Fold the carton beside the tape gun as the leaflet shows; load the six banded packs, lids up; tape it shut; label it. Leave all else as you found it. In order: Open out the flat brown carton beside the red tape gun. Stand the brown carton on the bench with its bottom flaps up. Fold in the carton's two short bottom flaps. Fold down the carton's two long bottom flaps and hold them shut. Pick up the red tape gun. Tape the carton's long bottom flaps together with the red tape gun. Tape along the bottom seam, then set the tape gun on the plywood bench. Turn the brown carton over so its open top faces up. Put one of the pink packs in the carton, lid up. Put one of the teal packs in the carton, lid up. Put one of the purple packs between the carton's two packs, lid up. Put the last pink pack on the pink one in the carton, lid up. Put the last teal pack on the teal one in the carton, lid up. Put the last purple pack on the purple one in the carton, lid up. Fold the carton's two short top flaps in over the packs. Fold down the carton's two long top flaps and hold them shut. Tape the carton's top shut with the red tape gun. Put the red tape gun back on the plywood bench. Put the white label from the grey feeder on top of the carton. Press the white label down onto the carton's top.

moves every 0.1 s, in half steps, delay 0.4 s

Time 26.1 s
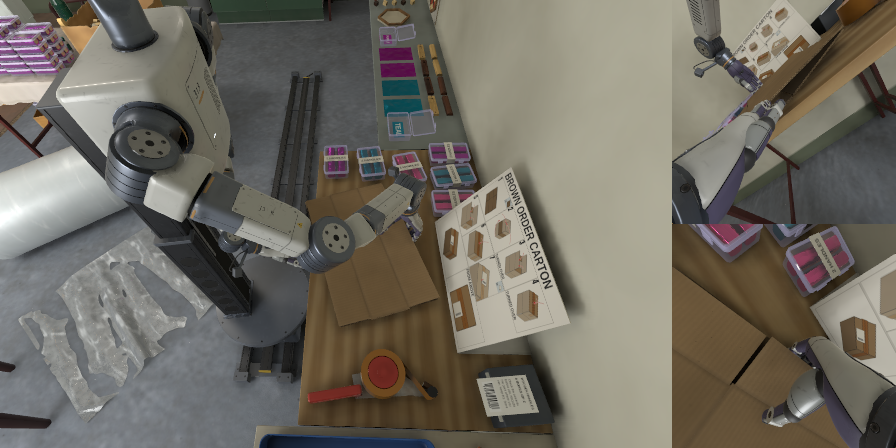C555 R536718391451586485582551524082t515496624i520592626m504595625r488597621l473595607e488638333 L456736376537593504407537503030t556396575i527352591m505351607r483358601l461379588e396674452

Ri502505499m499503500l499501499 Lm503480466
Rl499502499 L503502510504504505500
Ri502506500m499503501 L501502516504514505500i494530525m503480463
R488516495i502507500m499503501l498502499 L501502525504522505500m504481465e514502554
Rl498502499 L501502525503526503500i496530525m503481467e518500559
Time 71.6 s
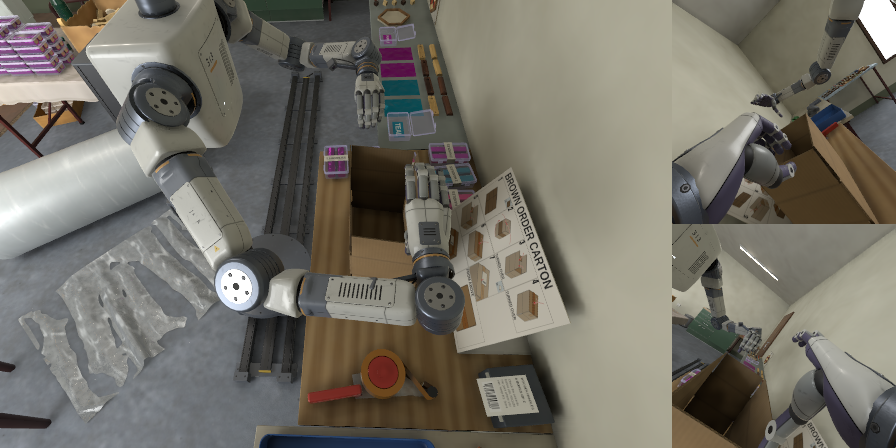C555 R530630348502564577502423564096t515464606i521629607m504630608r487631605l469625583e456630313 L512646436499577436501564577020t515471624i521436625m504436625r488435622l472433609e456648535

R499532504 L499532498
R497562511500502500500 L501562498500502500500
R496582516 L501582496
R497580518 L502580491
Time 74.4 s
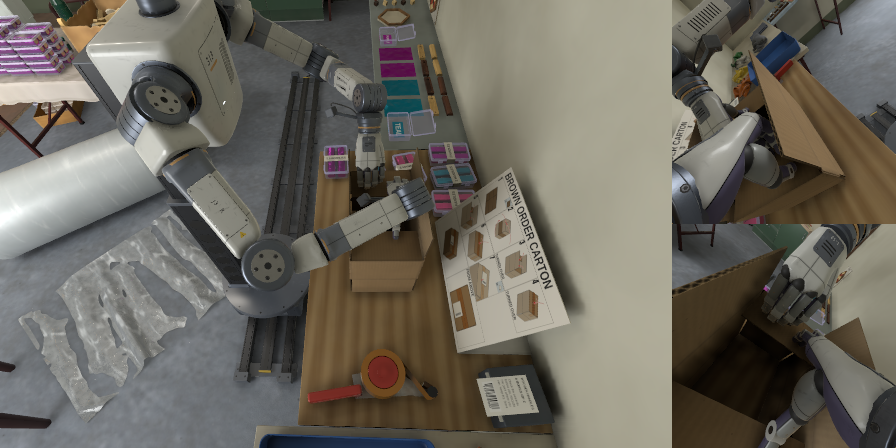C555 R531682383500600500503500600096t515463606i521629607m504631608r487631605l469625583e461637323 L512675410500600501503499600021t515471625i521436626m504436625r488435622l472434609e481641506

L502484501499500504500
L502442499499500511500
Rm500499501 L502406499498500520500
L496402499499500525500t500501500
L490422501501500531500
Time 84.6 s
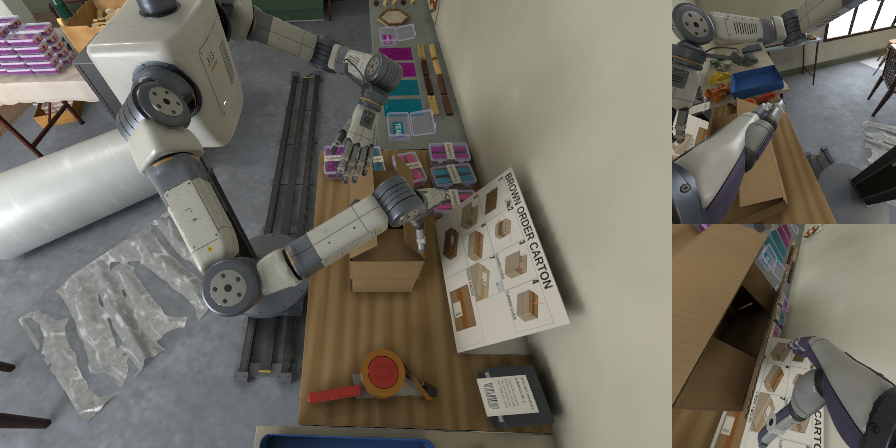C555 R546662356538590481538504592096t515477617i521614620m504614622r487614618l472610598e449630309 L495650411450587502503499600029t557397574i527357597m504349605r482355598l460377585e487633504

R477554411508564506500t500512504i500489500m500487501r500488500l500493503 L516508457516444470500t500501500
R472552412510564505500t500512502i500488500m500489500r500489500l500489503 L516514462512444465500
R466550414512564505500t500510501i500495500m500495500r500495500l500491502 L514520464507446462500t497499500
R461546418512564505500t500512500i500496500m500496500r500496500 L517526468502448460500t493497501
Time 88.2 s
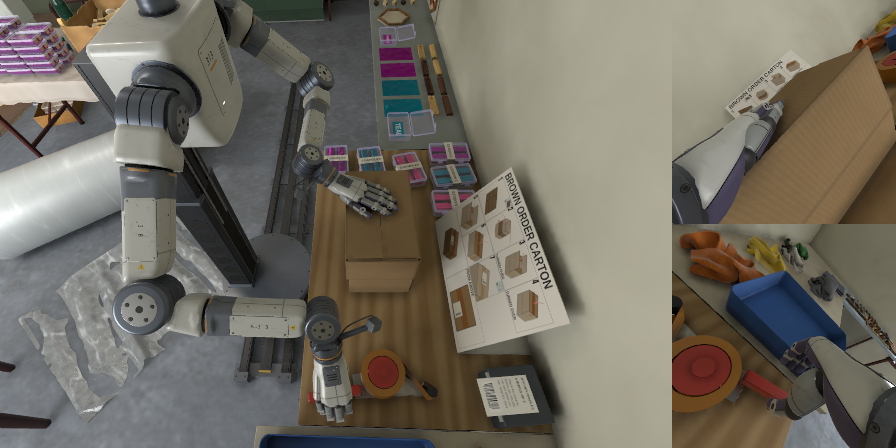C555 R493705277500600500514500401056t515511625i521582625m504582626r488583622l473585610e407640306 L511691390537591482418541539031t555396575i527355595m504344599r482354596l460377585e477649492

R502552501t500510500m500494500r500495500l500491500 Lt503502502m500504505
R502526499t500504500i500494500m500495500r500495500l500495500 Lt504503502r500506506
Rt500502499i500497499m500498499l500496500 Li499506506m500504505
Rt501508498i500494499m500496499r500493500l500493500 L501520502506500507500r500506507
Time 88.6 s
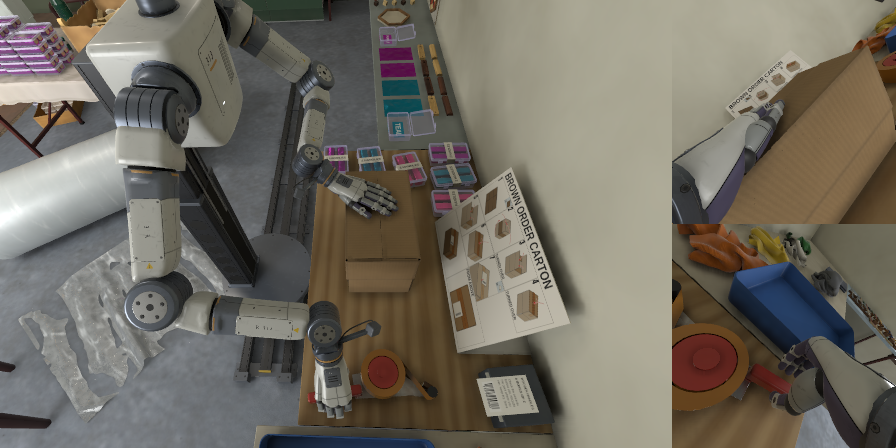C555 R493716277500600500513500401030t515523625i521569626m504568626r488569622l473572609e410646310 L511691390537591481418541540031t555396575i527356596m504345600r482354596l460377585e477649492

Rt501513496i500494498 Lt504502501i499507506
Rt501514496i500493498m500496499r500496499 L499520502m500503503
R502502499t501513496l500499500 Li499506507
Rt501510497i500496499m500498499r500497499 Li499507508
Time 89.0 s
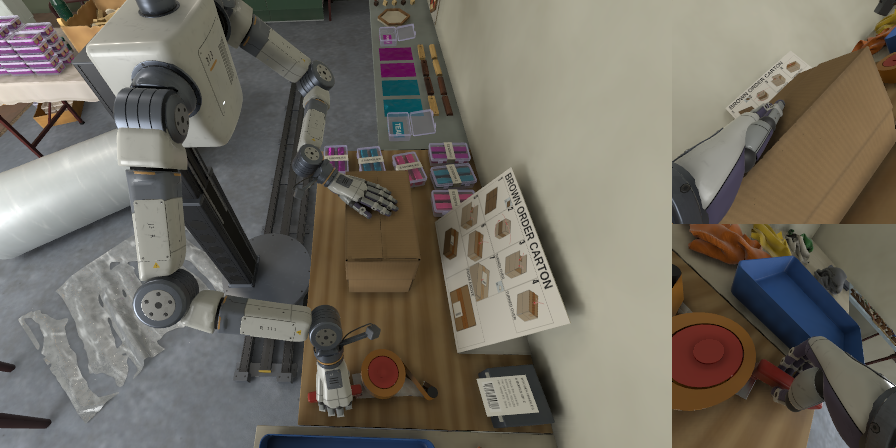C555 R493720277500600500513500401020t515529624i521563625m504564625r488563622l473565609e410647312 L511691390537591481418542540031t555396575i527356597m504345601r482355597l460377585e477649492

Rt500509498m500499499r500498499 Lt504502501m500504505
Rt500508498i500497499 Li499506507m500505505
R492502500
R476502503500502500500t500507498m500499500r501499500e478488490 Lt505503501
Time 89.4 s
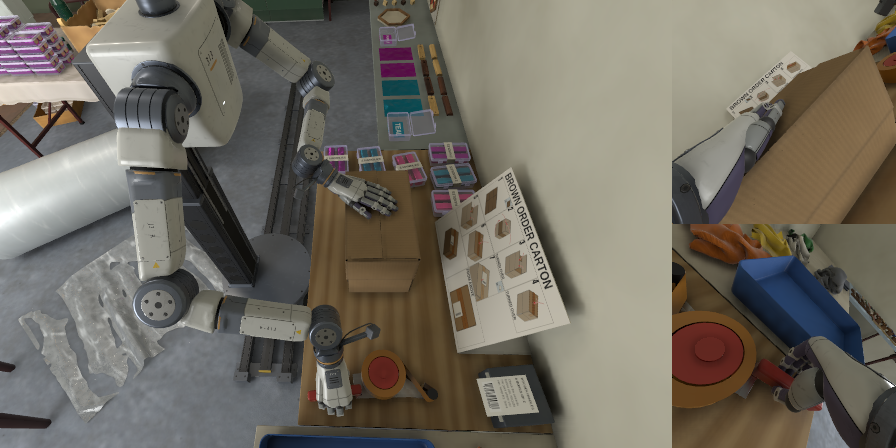C555 R493720278500600500514500401018t515530624i521562625m504563625r487562622l473561609e410647312 L511691389538591481418542540030t556396574i527357597m504346601r482355597l460378586e477649492

R449502505t500508498 Lt504503501
R425502508500504500500i499495499 Li499507507m501505506
R407502509t498508498
R400502513501504502500t498509498i499494499m500498500 Lt506503501i500507506
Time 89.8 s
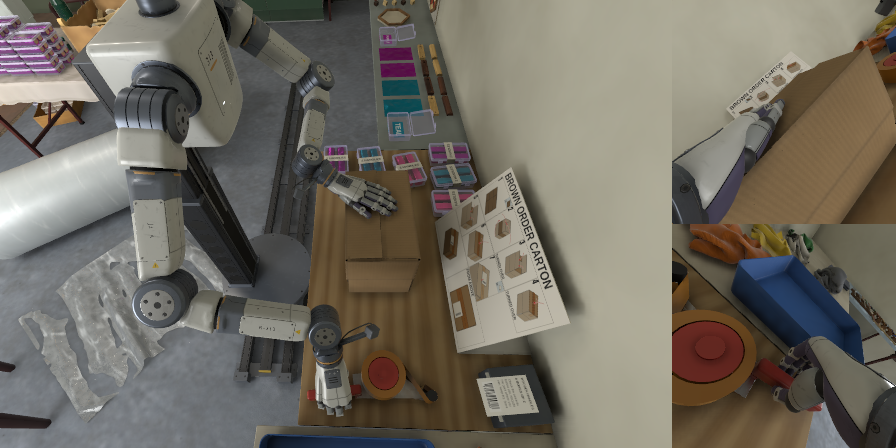C555 R491720278500600500513500401018t516530624i521563625m504563625r487562622l473561609e408646311 L511691389538591481419542540029t556396574i527357597m504346601r482355598l460378586e477649492

R399502512t497508498m500498499r500499499 Lt507504502i500505505
R403502512501504502500e422460498
R413502509t497506498i500495498m500498499e431462500
R433502507500502500500t497504499i500496499m500499500r499500500e449472503 L499520502i499505505
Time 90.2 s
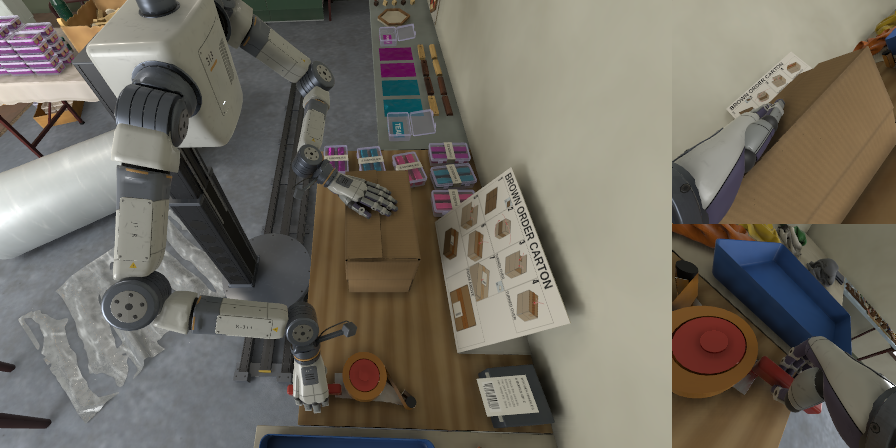C555 R478720280501600500511500401018t517530624i521564626m504563625r488561622l473561609e399643309 L511691389538591481419542540030t556396574i527357598m504346602r482355598l460378586e477649492

R457502504r500501500 Lt505503502m500505505
Lr499505505
R496502499 Lt504503502
Lt501502502
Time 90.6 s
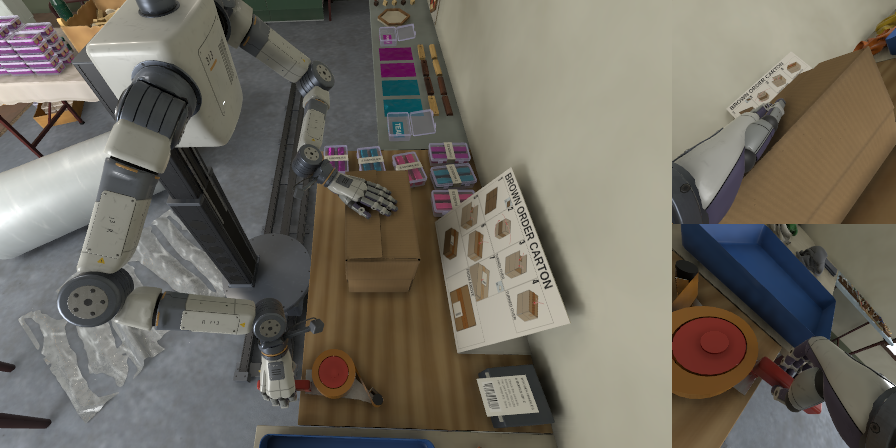C555 R458720282500600500509500400018t516530624i520564625m504563625r488561621l473561609e381634309 L511691390538591481418542539030t557397574i527357597m505346602r483355598l460378586e477649492

Rt498504499 Lt500502503
R502502499t498503499 Lt498501503i499504504m500505505
Ri501497499 Lt498501503r500504504
Lt502502502
Rt499502500i500499500m500499500 Lt502502502i499505505m500505506
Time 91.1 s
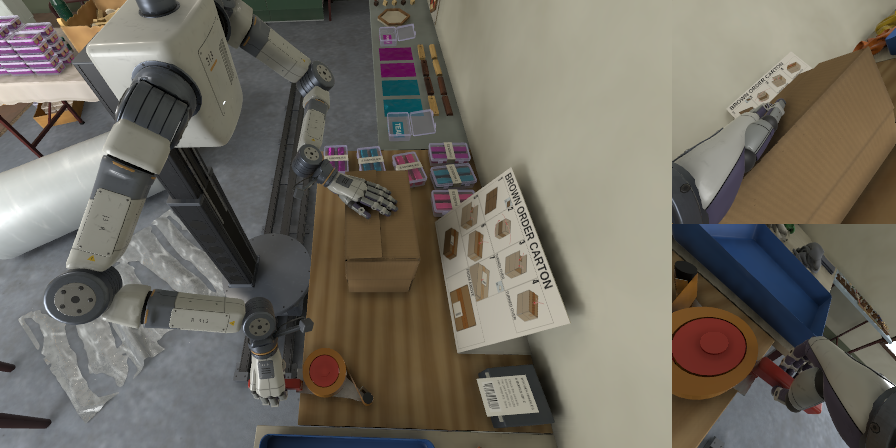C555 R456720282500600500509500400019t515530624i520564626m504563625r488562621l473561609e379633310 L511691389538591481418542540030t557397574i527357597m505347602r482356598l460378586e477649492

Rt500501500i499500500m500501500 Lt501502502
Rt500498500i499502500m500503500r500502500l500502500 Lt500501502
Rt500496500i500504500m500505500r500505500l500505500 Lt499501502i499504505
Rt500491500i500509500m500509500r500510500l499512500 Li500504505
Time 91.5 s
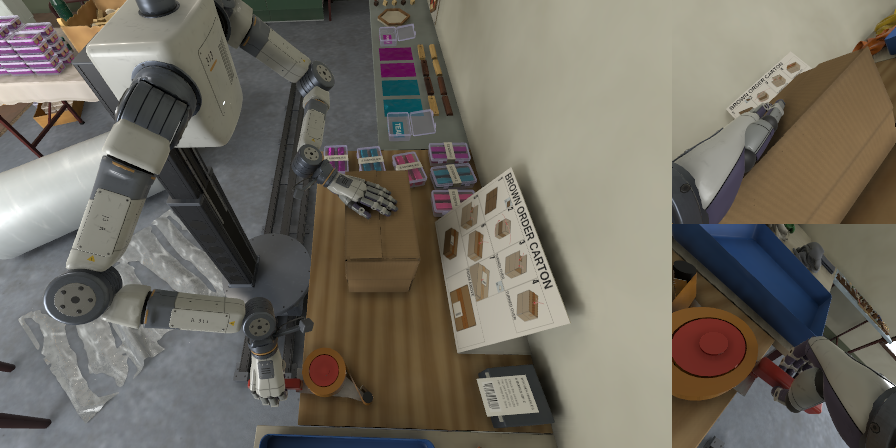C555 R456720282500600500509500400019t515529624i521564626m504563625r488562621l473561609e379633309 L511691389538591481418542540030t556397574i526357597m504346601r482355597l460378586e477649492

Rt500493500m500507500l500512500 Lt499501502m501506506
Rt500496500i500505500
Ri500501500
hold
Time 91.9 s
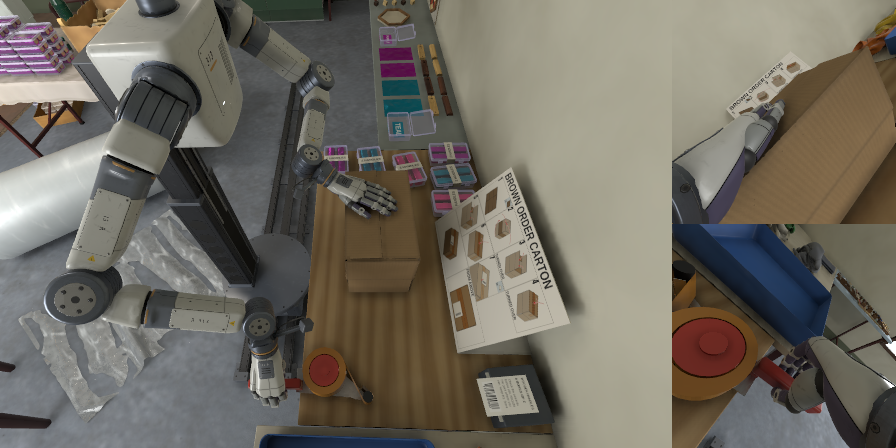C555 R456720283500600500509500400028t515525625i521568626m504568626r488567621l473566609e379633309 L510691389538591481419542540030t556397574i526357597m504346602r482355597l460378586e477649492

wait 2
Lt500500501m502506507r501504504
R499512498498500501500
R498530499494496500500 Lt499500501r501504505
R494548500489494499500 Lt495500502i500504504r501504505
R494554500487492498500 Lt495500502
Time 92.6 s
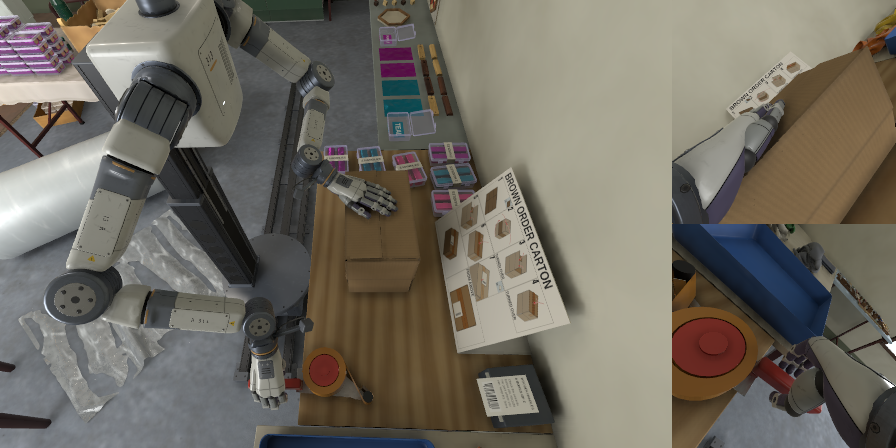C555 R456720283500600500509500400037t515521624i520573626m504572625r488572621l473575609e379633309 L510691389538591481419542540030t556397574i526357597m504347602r482355598l460378586e477649492

R493554498485492498500e503532524 Lt495500502m501506506
R493554498485492498500 Lt496500502i501504504
R494544500489494499500 Lt495499502
Lm502506507
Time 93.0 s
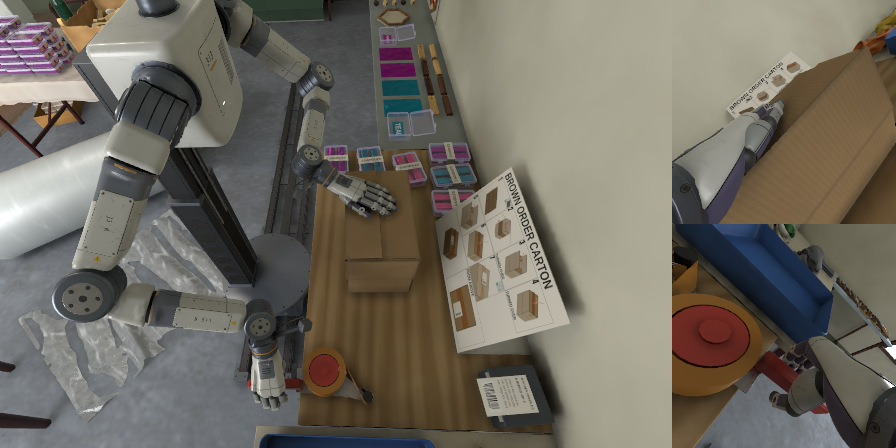C555 R454727282501600494512494401037t515521624i520573626m504572625r488572621l473575609e379638313 L510691389538591481419542540030t555396574i526357597m504346602r482355598l460378586e477649492

Lt497500502
Lt496500502
R501502498 Lm502506506
Lt495500502m502505506
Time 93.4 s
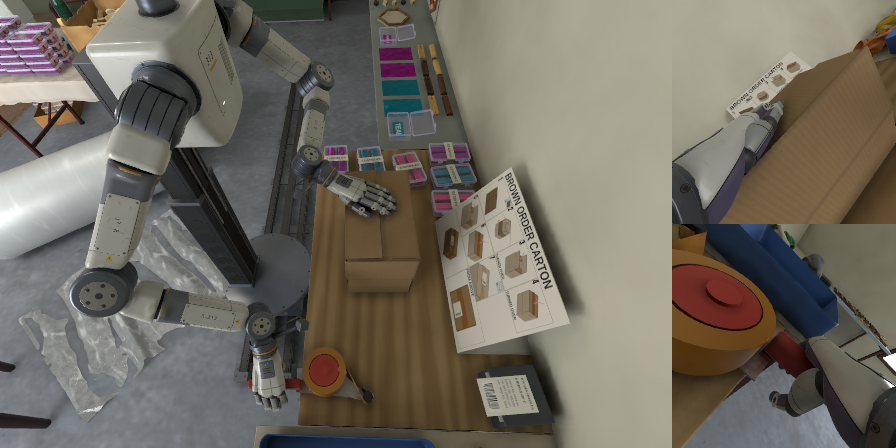C555 R453735282502599487516487402037t515521624i520573626m504572625r488572621l473575609e380643317 L510691389538591481418542540029t554396574i527357597m504346601r482355598l460378586e477649492

Rt508498500i501493500m500492500r500493500l500492500 Lt497501502i501504505r502504504
Rt512497500i502492500m500490499r499489498l500488499 Lm502506506
Rt512498500i501487497m500488496r499488496l500488499 Lt499501502m502507507
Rt511498500i501487497m501488495r500488496l501489498 Lt500501502m502509509
Rt510499499i500488496m501488494r501489495l502490497 Lt501501502i500504504m501506506
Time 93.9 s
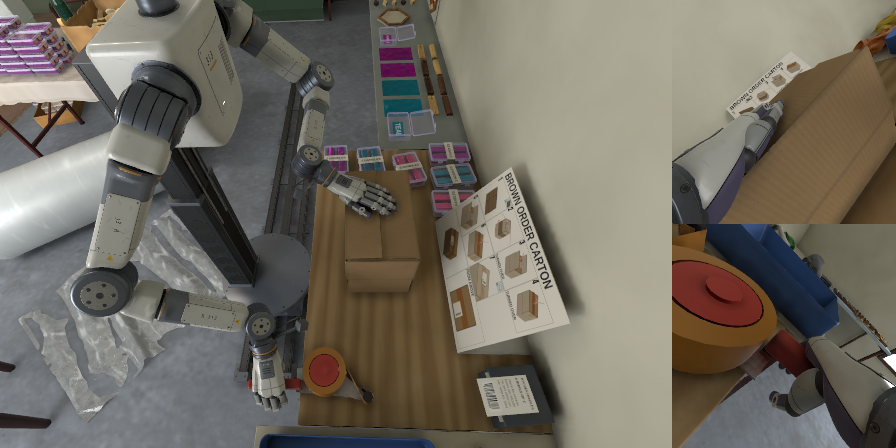C555 R453735282502599487516487402037t515521624i520573626m504572625r488572621l473575609e380643317 L510691389538591481418542540029t554396574i527357597m504346601r482355597l460378586e477649492

Ri499488495m501489494r501489495l503490497 Lt500501502i500503504m501507506
Ri498488494m500489493r501490494l503490496 Lt499501502
Ri498489494m500490493r501490494l503491496 Lt498501502r500504505
Ri499489493m500490492r502490493l503491495 Lm501506507
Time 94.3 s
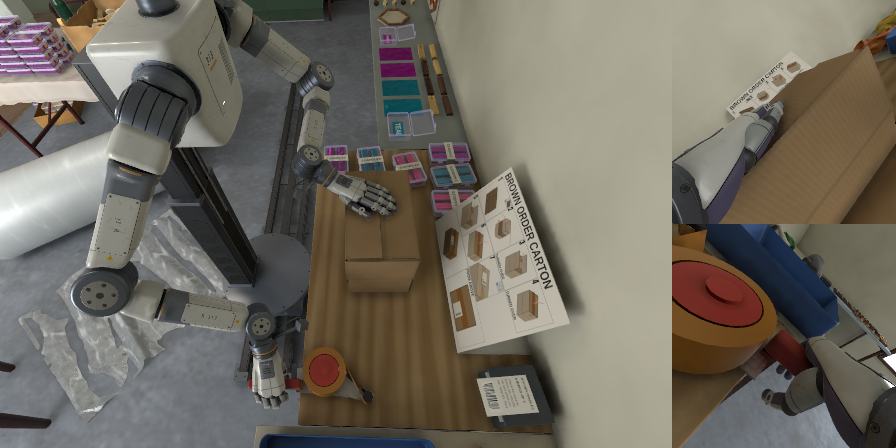C555 R453735282502599487516487402025t530518625i522558623m505557621r487558617l473560608e380643317 L511691390538591481418542539030t555396574i527357597m505346602r483355597l460378586e477649492

Ri499490493m500491492r502491493l503492495 Lt499501502i500503503m501505506
Ri499492494m500491492r502491492l504492494 Lt500501502i500504504m501506507r501504504
Ri500495495m500492491r502492492l504493494 Li500503503m501507508
Ri499497496m500493491r501492491l504493493 Li500504504r501503503
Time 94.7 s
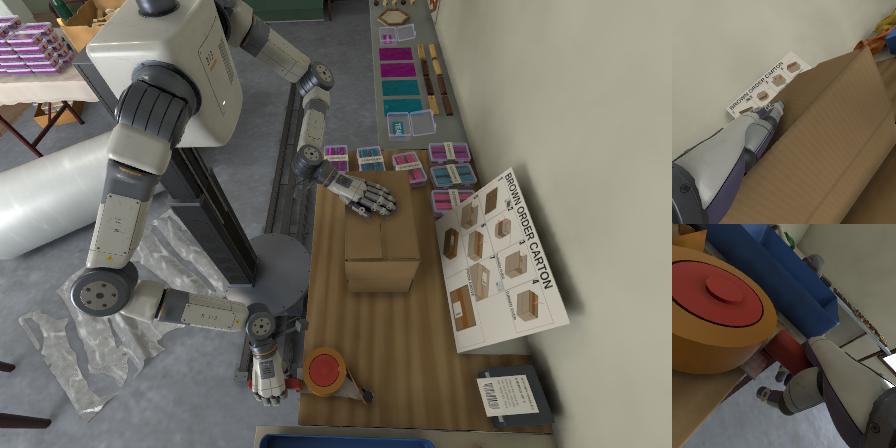C555 R453735282502599487516487402011t535518624i520543616m505544613r488545610l477548603e380643317 L511691389538591481418542540030t555396574i527356597m505347601r483355597l460378586e477649492

Ri500498496m500493490r501493491l504494493 Li500503502r500504504
Rt507513499i500500497m501498494r500495492l500502499 Lt499500501i500503502
Rt506520497i500499497m501496492r500494491l503497495 Li500503501m500507507
Rt504529490i500498496m500498493r500495491l504494492 Li500502500
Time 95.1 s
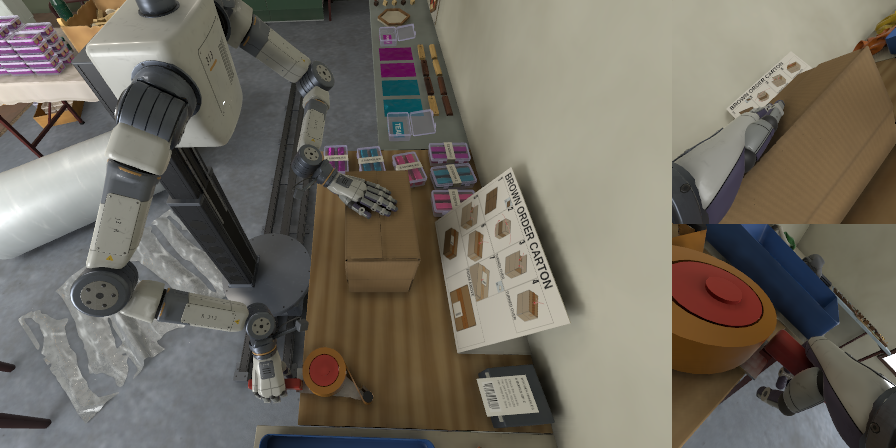C555 R453735282502599487516487402001t535518624i519534609m505533602r491534601l480538596e380643317 L511691389538591481418542539030t555397575i527357598m505347602r483355598l460378586e477649492

Rt500530488i499498496m500498493r501495491l504495493 Lt498500500i501501499r501503504
Rt498528486i500498496m500500495r500498493l504495492 Lt498500501i500503501r501503504
Rt498524486i500499497m500500496r500500495l504496492 Li501499498
Rt497522484i500499496m500501496r500501496l504496492 Lt500500501r501503504
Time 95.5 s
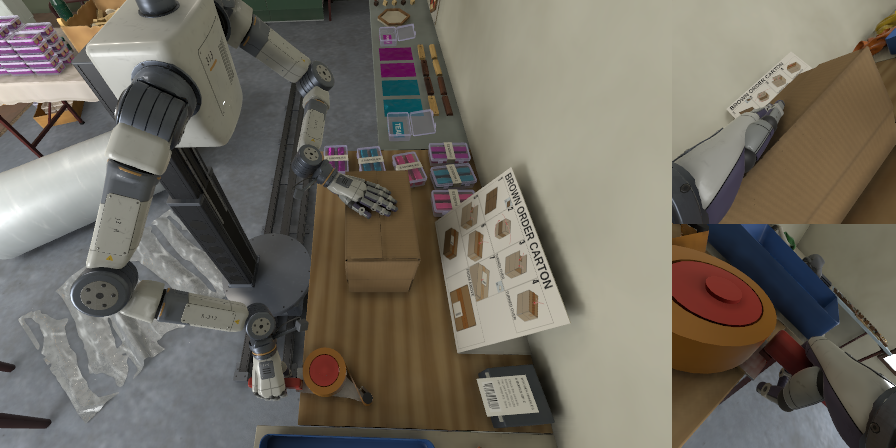C555 R453735282502599487516487402000t541532622i519533605m506528592r491526590l480534591e380643317 L511691389538591481419542540030t555396575i527357597m504347602r482355598l460378586e477649492

Rt497521483m500501496r500501496l504496492 Lt499500501i500502502r501503503
R502500499t497520483i500499496m500501496r500501496l505497492 Lt498500502i500500502r501503503
Rt497519484i500498495m500501496l505497492 Lt497500502i499501503r501504504l500500499
Rm500501496r499501496l505498492 Lr501504505
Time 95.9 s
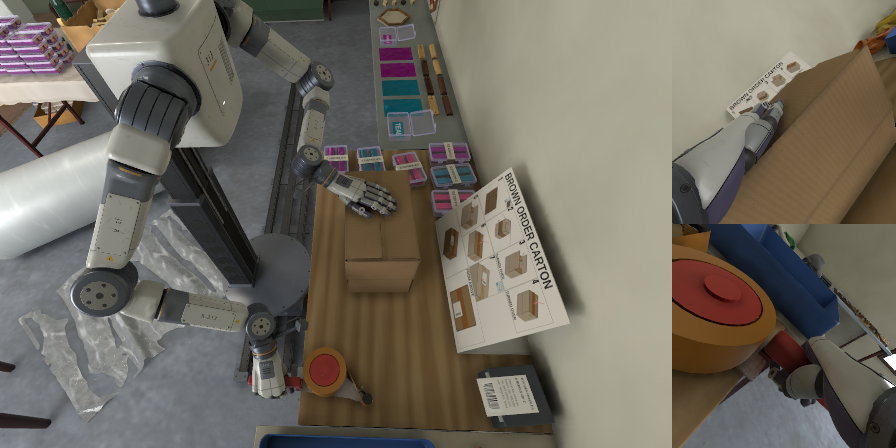C555 R453735282502599487516487402000t540561608i519531600m506527586r492523581l481528583e380643317 L510691389538591481418542540030t554396574i527357594m504346601r482354597l460378586e477649492

Rt497518486i499498495r498501496l505498492 Lt497501502i499500501m501508509r501503503l500499500
Li500502502
R502500499t497517486i499498494m500502496 Lt496500503m501509509r501504503
R502478499t499517485 Lt497500503i500502503m501508508r501503502
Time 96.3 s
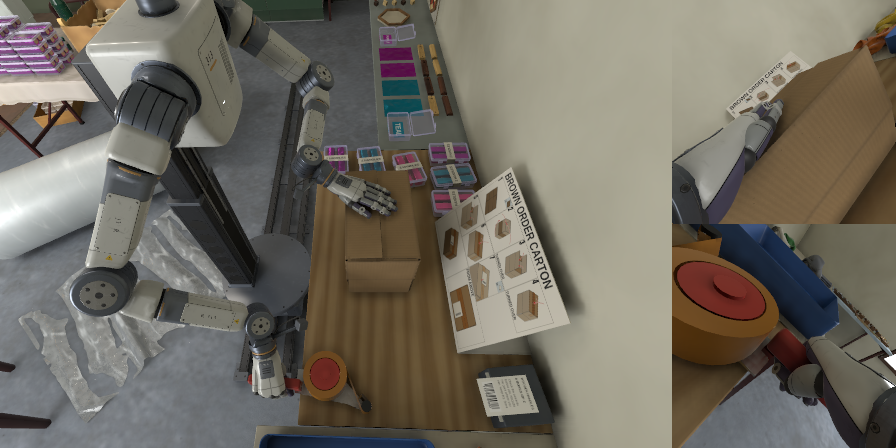C555 R453734282503599487516486402000t539567604i519531597m506528581r493524577l482527579e379643317 L510691389538591482418542540029t554395574i527356596m504346601r482355598l460378585e477649492

R501454498t501516485i500498494 Li500502503r501503502l500500499
R503438497t502515486i500498494e488460474 Lt498501502m502508508r501502501l500499499
R511436497501498498500i500497493l505499494e488458474 Li500500501r501501499l500500499
R541438484506490477500i500495491e487460477 Lt499501502i500501501r501500498l500501500
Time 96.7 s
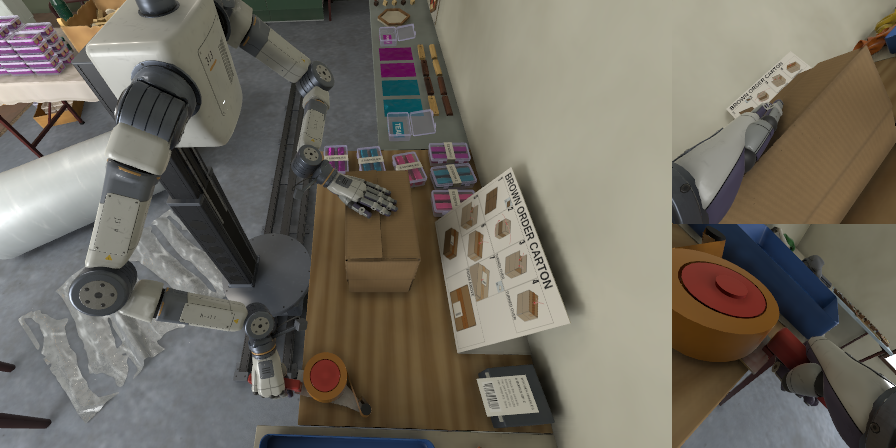C555 R453734282503599487517486402000t537569603i519532594m506529579r492525577l482527578e379642317 L510691389538591482419542540029t553395574i527357596m504347602r482355598l460377585e477649492

R572446468510480457500e485468486 Lt498501502i500500501r501500497l500501501
R592446460514474442500e485478492 Lt496500502i500502502r501501499
R592444464513472438500t502514486i499500496l505499494e485492505 Lr500498496
R585434470510470436500i499500496l505499493 Lt496500502i500501501r500501501
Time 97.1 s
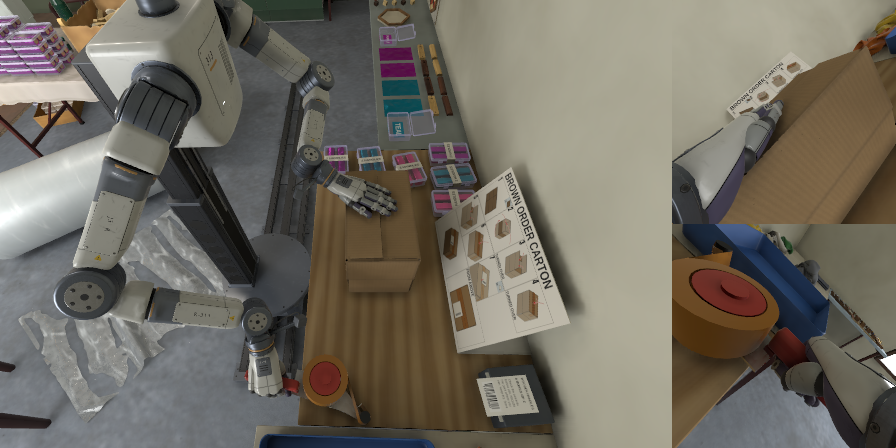C555 R454723281503599487517487402000t539571602i519531589m506530579r492524575l482525577e377635312 L511691389538591481419542540030t553395574i527356596m504346601r482355597l460377585e477649492

R578426474506468438500 Li500502502m502510510r500499500
R568420477498464438500 Li500503503r499498500
R559416480490462440500i499499498l506499492 Lm502510511r499499501
R548416488478462448500i499500498 Li500504504m502511511r500502504
